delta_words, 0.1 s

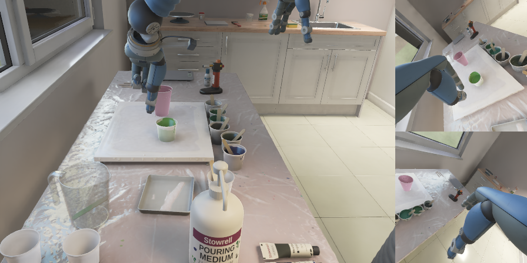R 361 205 1264, 0 100 0, -48 0 88, 154, tips 26 -17 196, 37 167 199, 7 168 200, -22 168 194. L -135 380 936, -10 99 -1, 9 0 -100, 0, tips 27 -58 198, 29 -92 200, 11 -70 119, -18 -64 106. Camera 595, 1 45 89, 100 -3 0

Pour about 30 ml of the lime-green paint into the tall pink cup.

R right 0 tipaway 0 L right 28 down 5 away 62 ccw 2 tipright 4t500500500i500499500m500500499r500500500
